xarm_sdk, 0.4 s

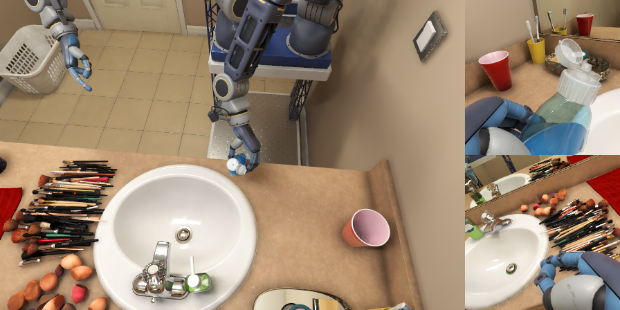R 526 -488 275, 17 88 -45, 80 -39 -46, 0, tips 27 65 79, 25 92 102, 5 33 54, -9 32 49. L 712 -80 143, 53 -30 -79, -43 -90 5, 34, tips 13 -15 104, 18 -61 105, 4 -62 105, -10 -62 102. Camera 1031 -72 778, -48 -4 -87, -9 100 0
right.set_servo_cartesian([525.6, -487.7, 274.6, -134.9, -49.9, 26.6])
right.set_gripper_position(0)
right.move_thumb(27.3, 65.4, 79.5)
right.move_index(24.6, 91.8, 101.9)
right.move_middle(4.7, 33.4, 53.6)
right.move_ring(-8.6, 32.0, 48.8)
left.set_servo_cartesian([711.5, -80.4, 142.8, 176.2, -37.6, -23.0])
left.set_gripper_position(353)
left.move_thumb(13.1, -15.1, 104.4)
left.move_index(18.4, -60.8, 105.3)
left.move_middle(4.0, -61.6, 105.0)
left.move_ring(-9.7, -62.0, 102.2)

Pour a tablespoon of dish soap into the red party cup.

right.set_servo_cartesian([525.6, -487.7, 274.4, -135.0, -49.9, 26.7])
right.move_thumb(27.2, 65.3, 79.5)
right.move_index(24.6, 91.9, 101.9)
right.move_middle(4.7, 33.4, 53.5)
right.move_ring(-8.6, 32.1, 48.7)
left.set_servo_cartesian([718.3, 7.5, 149.1, 179.0, -29.8, -15.8])
left.set_gripper_position(195)
left.move_thumb(16.6, -49.8, 92.1)
left.move_index(17.3, -42.8, 100.0)
left.move_middle(4.2, -50.7, 101.6)
left.move_ring(-9.5, -57.6, 101.0)
